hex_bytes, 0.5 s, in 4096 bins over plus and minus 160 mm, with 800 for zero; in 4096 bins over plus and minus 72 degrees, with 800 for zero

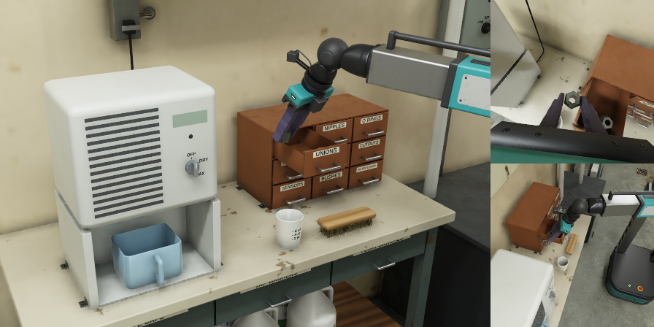R 105 531 1424, -37 86 35, 70 1 71, 40. Camera 804, 0 40 92, 100 -1 0

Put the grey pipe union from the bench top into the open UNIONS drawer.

85CC577E8730803956C3A
